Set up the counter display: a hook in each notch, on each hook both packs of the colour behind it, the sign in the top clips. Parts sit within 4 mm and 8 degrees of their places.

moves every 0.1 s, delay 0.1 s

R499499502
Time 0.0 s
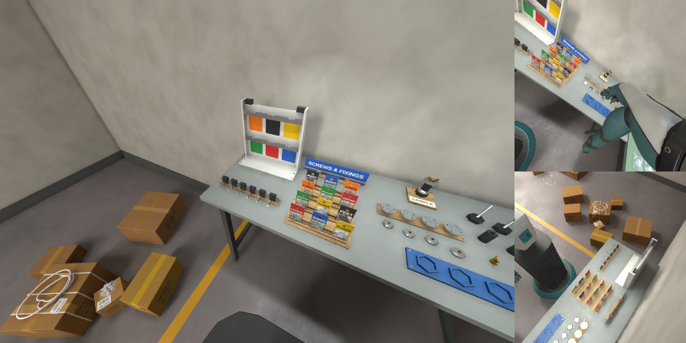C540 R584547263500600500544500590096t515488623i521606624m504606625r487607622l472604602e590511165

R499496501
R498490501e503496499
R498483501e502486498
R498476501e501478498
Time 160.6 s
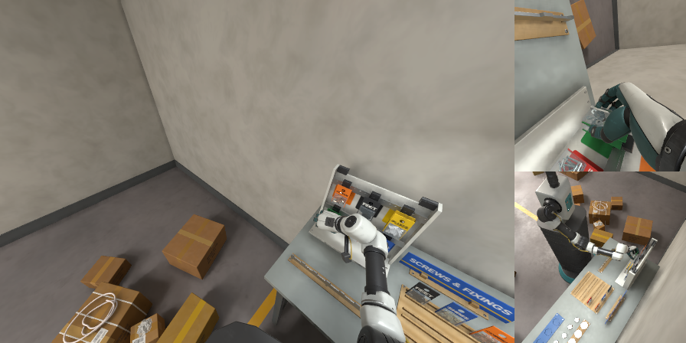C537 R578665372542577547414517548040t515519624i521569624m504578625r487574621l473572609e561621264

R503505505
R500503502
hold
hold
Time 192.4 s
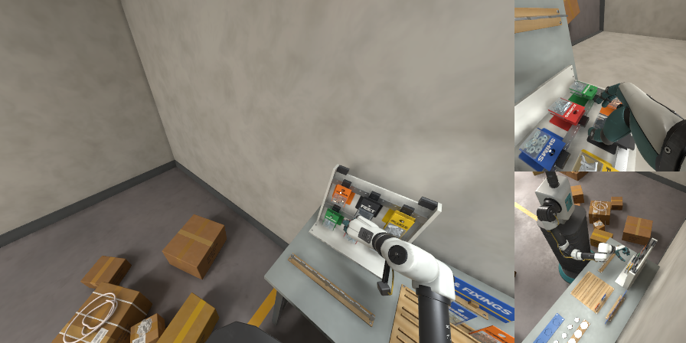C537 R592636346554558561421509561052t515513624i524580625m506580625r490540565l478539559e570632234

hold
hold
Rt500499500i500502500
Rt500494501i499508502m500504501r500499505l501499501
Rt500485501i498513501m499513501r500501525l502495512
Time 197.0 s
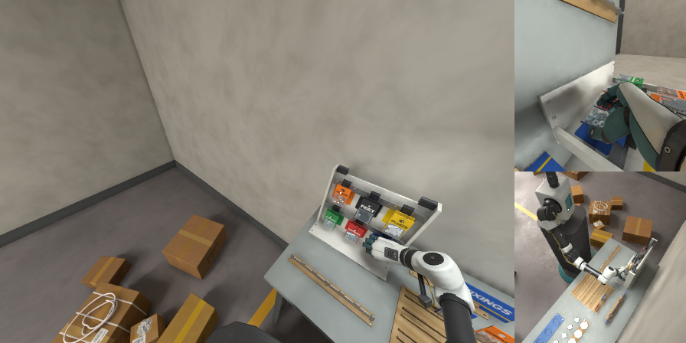C537 R621668346542569559411519540045t515517624i521575625m504578626r488574622l472576609e585621243

Rt500510499i500496500m500493499r500497499l500496500
Rm500491499
Rt499510499i500497500l501497500
Rt499511498
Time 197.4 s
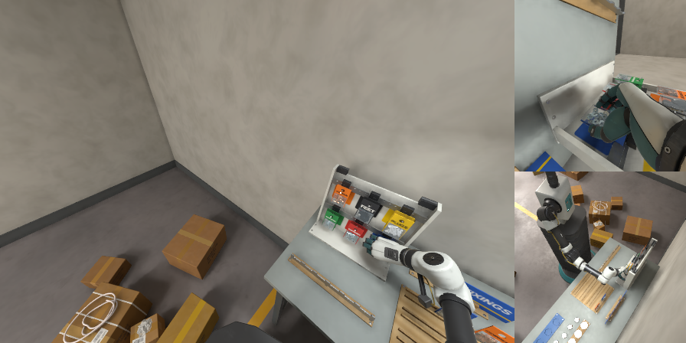C537 R621667346542569559411519540040t516518625i521569625m504578626r487573622l472572609e585621243

Rr500498500
Rt499510498
Rm501493499
Rt498509499
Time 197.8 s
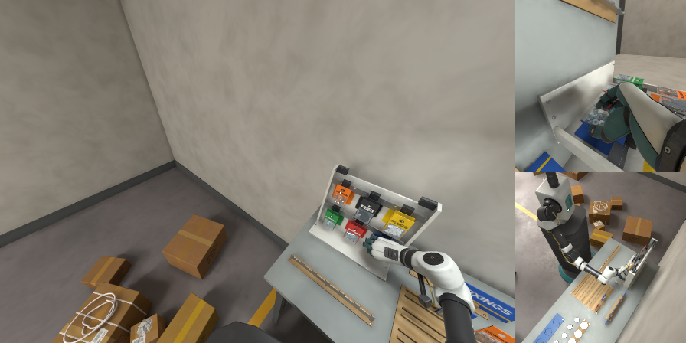C537 R621667346542569559411519540040t516518624i521568625m504578626r487573622l473571609e585621243

Ri500501500m501492498
hold
R499497499t498509498
R499496499500501500500
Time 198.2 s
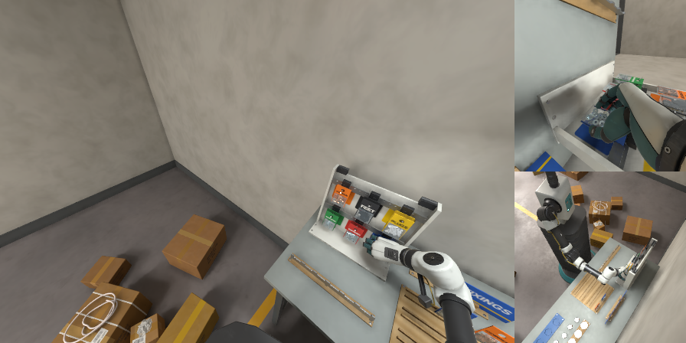C537 R621668346542569559411519540041t515518625i521569625m504578626r487573622l473571609e585621243

R497495498500505500500
R494497498500508500500t499511498i500499499
R494499498500506500500t499512498
R497500499i500499500
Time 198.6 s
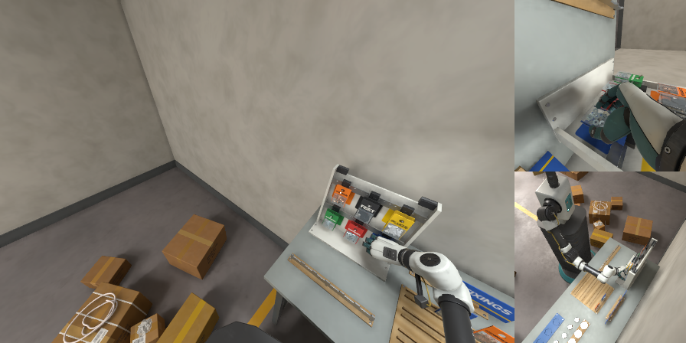C537 R620667345546569556414519547040t515518624i521568624m504578626r487573622l473571609e584623241

hold
Rm500492498
hold
hold
R499499500t499509499m500494499
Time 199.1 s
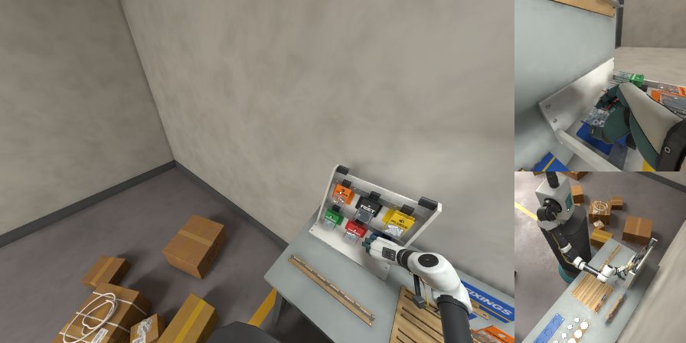C537 R620667345546569555414519547040t515518624i521568624m504578626r487573622l473571609e584623241

Rt500503500m500498500r500499500
Rt500499500i500501500m500501500r500501500l500501500
Rt500497500i500504500m500503500r500504500l500504500
Rt500495500i500506500m500505500r500506500l500506500
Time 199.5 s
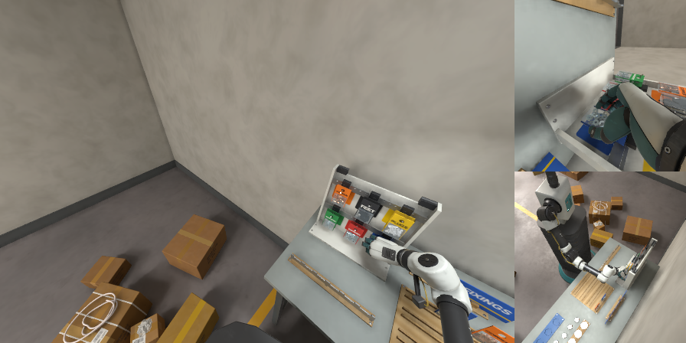C537 R620668345546569555414519547042t515516624i521568624m504579626r487574622l473571609e584623241

Rt500493500i500512501m500507500r500509500l500512500
Rt500496500m500502499
Rt500499500i500507500
R498498499i500503500r500501500l500502500
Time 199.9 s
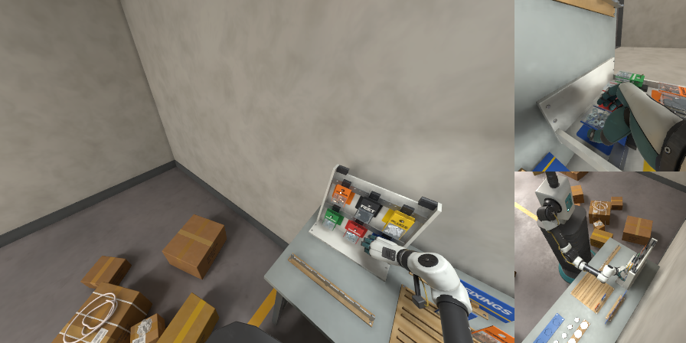C537 R620668345546569555414519547056t515511624i521580625m504583625r487583622l473584609e584623241

R495498495t500499500i500503500m500501500r500501500l500503500
R489497487
R484494475
R482490462
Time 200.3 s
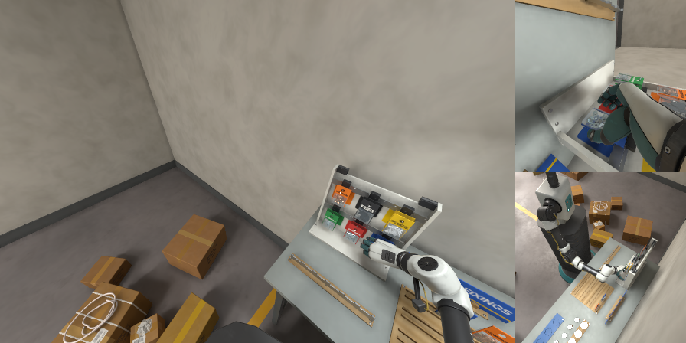C537 R618667341546569555414519547058t515510624i521583625m504584625r487584622l472586609e583624238

R490488453499501501500
R504486450498502502500
R516485449497502502500
R522486449497501502500
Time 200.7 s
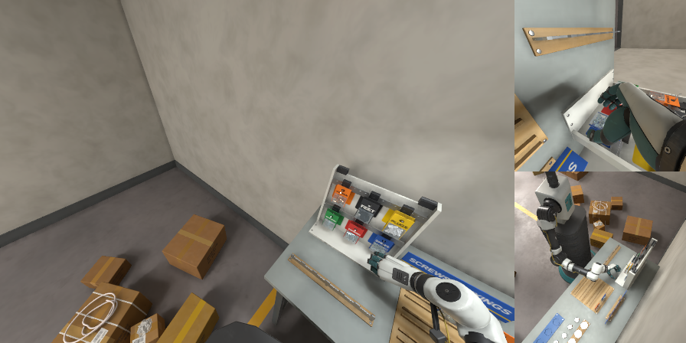C537 R617662320546571553415519549059t515510624i521583625m504584625r487584622l473587609e588625214

R525489450498501502500
R528492451498502502500
R531496453
R534501457
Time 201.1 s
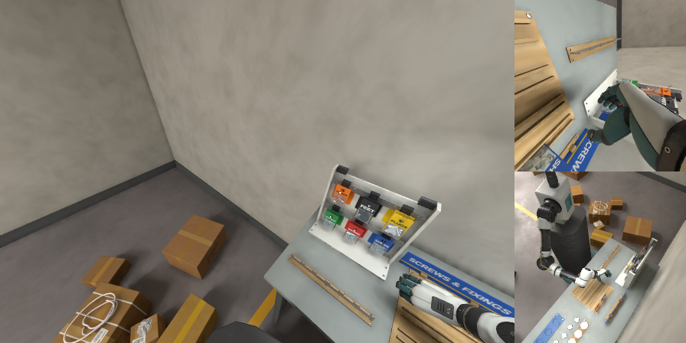C537 R629659300545574550415518550059t515510624i521583625m504584625r487584622l473587609e598612196

R535504462
R533505467
R526505475
R517504483
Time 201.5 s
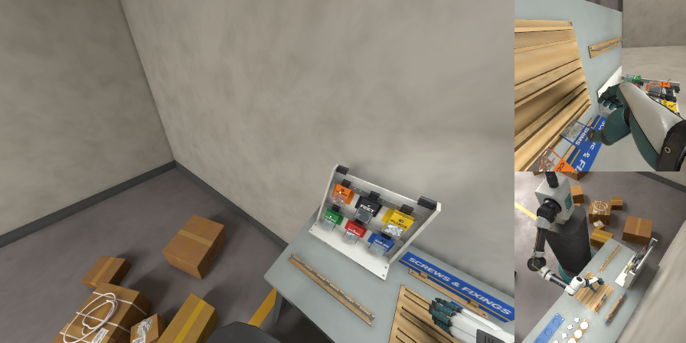C537 R642661286545574550415518550059t515510624i521583625m504584625r487584622l473587609e602604188

R510501490
R504500496
R500499499
hold
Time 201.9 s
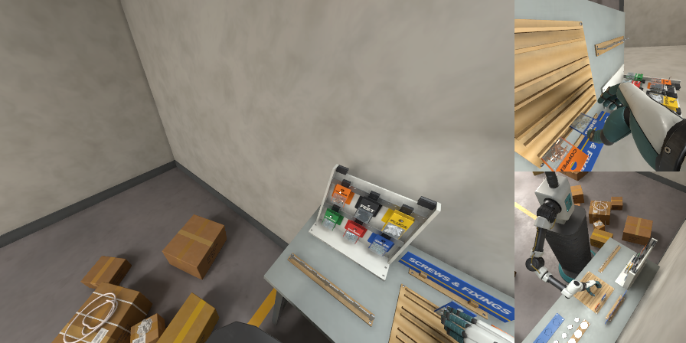C537 R645662283545574550415518550059t515510624i521583625m504584625r487584622l473587609e603603187

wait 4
R499499502
hold
hold
hold
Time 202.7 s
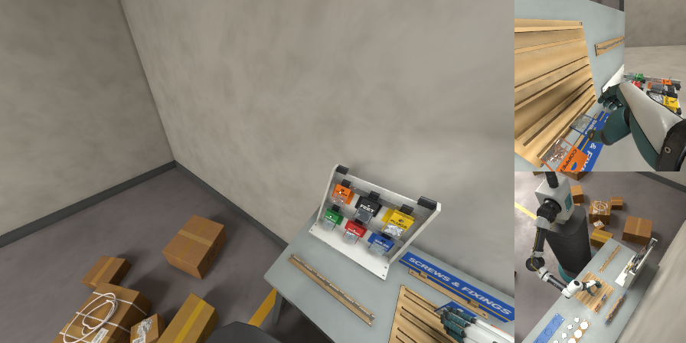C537 R645662283545574550415518550059t515510624i521583625m504584625r487584622l473587609e603603187

R503505505
R509514510
R515524517
R518529521
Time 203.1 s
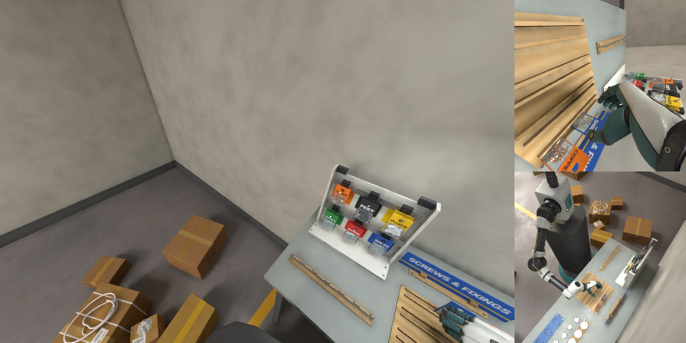C537 R648666286545574550415518550059t515510624i521583625m504584625r487584622l473587609e601610196

R516528521
R512523517
R508515511
R504508506t500507500i500494500m500494500r500494500l500495500
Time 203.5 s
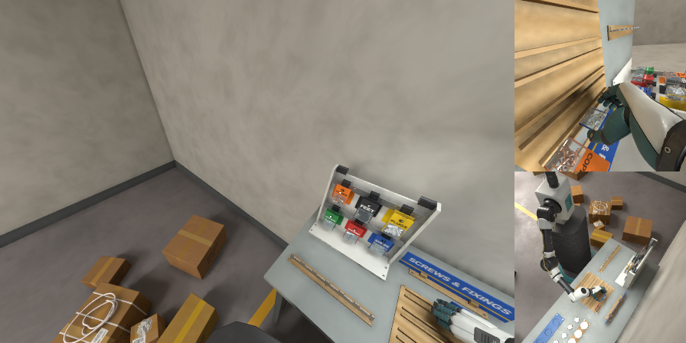C537 R654678293545574550415518550059t515510624i521583625m504584625r487584622l473587609e599615211

R501502502t500503500i500499500m500499500l500494500
Rt500507500i500497500m501498500l500494500
R500498500t500510499i500494500m501498500r500496500l500496500
Rt501512499m500496500
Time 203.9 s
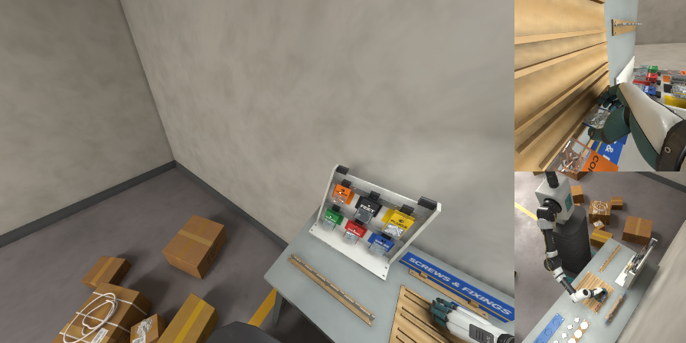C537 R655679294545574550415518550051t515515624i521581625m504582625r487578622l473580609e599615213

Rt501510498i500493499m500496499r500497500l500497500
Rt500509499i500494499m500493499r500496500l500496500
R499498500i500496500m500492499r501497499l500496500
Ri500497500
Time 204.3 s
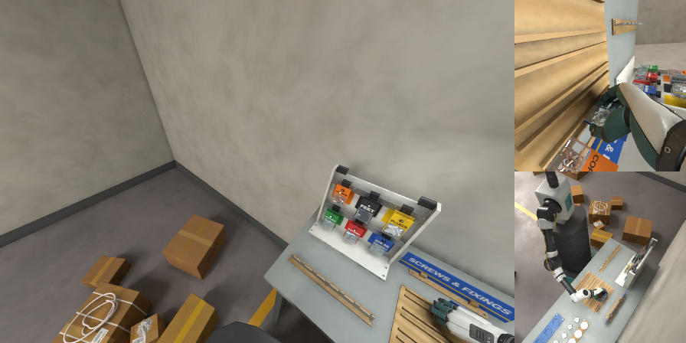C537 R655679294545574550415518550041t516521624i521573625m504581625r487576622l473576610e599615213

Rt500510499i500498500m500492499l500498500
R499498500500499500500i500498500l500498500
R499497500t499511498m501492499
R499489500i500498500r500499500
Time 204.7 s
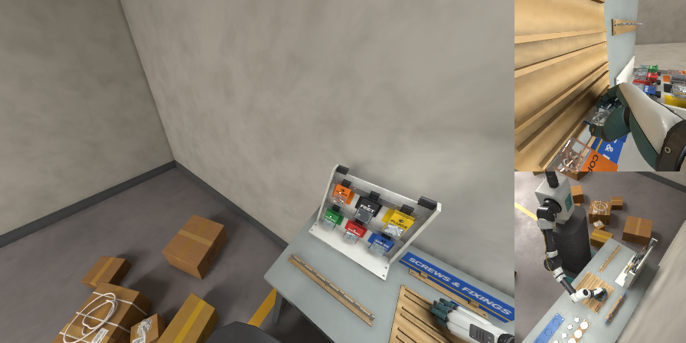C537 R655679294545574550415518549040t516520624i521570625m504580626r488576622l472573610e599615213

R497481502
R490477507
R481479514
R470483524
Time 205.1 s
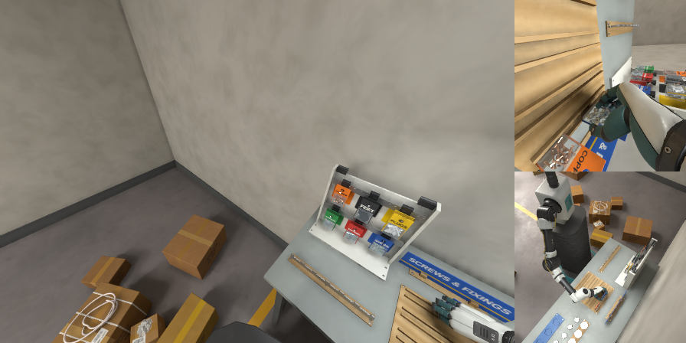C537 R652672296544574550415518549039t516521624i521569625m504581626r488576622l472572610e600614209

R460487532t499509498m500491498
R456489535
R455490535499500501500
R455489536
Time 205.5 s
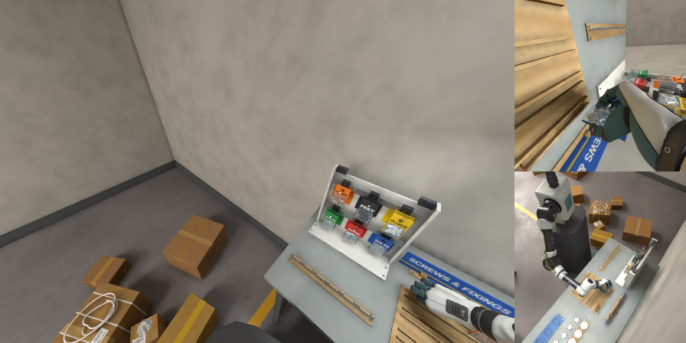C537 R639668307545574550415518549039t516521624i521569625m504580626r487576622l472572610e596618211

R456489535
R456489534
R458489534
R466491534
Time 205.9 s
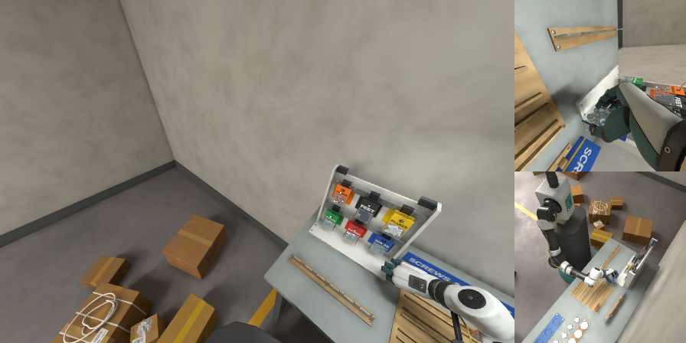C537 R622665321544575549415518549039t516521624i521569625m504580626r487576622l472572610e589624219

R477495531
R489498525t498510498
R498500517
R501500509
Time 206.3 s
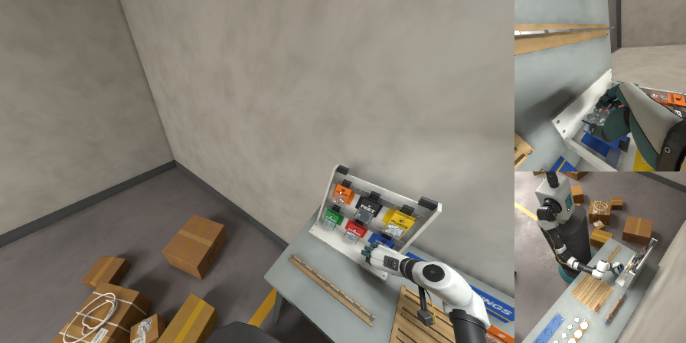C537 R612663334544575549415518549039t516521624i521569625m504580626r487576622l472572610e583626231

hold
hold
hold
hold
